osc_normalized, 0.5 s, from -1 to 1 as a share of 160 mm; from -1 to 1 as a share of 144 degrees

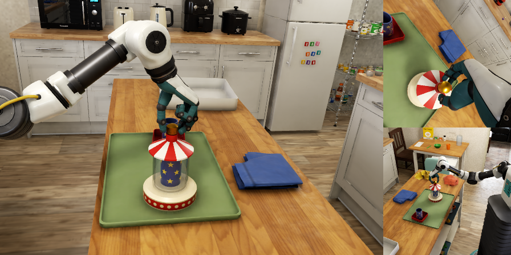R 521 -488 204, -18 3 -98, 96 -19 -18, 30, tips 15 24 124, 24 70 126, 6 68 125, -10 41 60, -22 40 54. Base. Camera 83 -1068 535, 59 69 -41, 77 -63 6

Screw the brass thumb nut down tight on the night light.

[0.004, 0.004, -0.001, -0.002, 0.000, 0.375, 0.50, 0.001, 0.037, 0.000, -0.006, -0.037, 0.000, 0.000, -0.030, -0.004, 0.001, -0.003, 0.037, 0.001, -0.003, 0.030, 0.000, 0.000, 0.000]
